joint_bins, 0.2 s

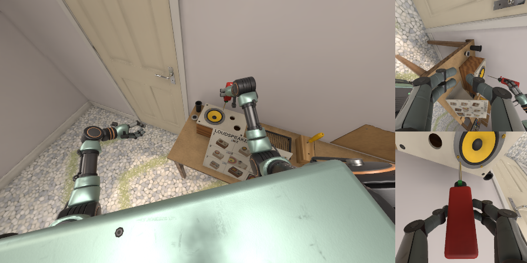R joints 19 10 98 4 -77 -79, 651 -315 1123, 64 -10 -76, 17 98 2, 35, tips 0 -27 145, 12 25 146, -12 26 146. L joints 12 19 81 66 -70 111, 576 209 1031, 41 -68 -61, 32 -52 79, 17, tips 0 17 145, 12 -16 147, -12 -17 147. Torso joints 925. Base. Camera 121 -14 1670, 50 -11 -86, -21 -98 0

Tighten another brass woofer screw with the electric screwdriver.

127 122 138 142 118 99 41 128 128 128 128 128 128 128 128 128 128 128 128 128 128 128 33 128 128 128 128 128 128 128 128 128 128 128 128 128
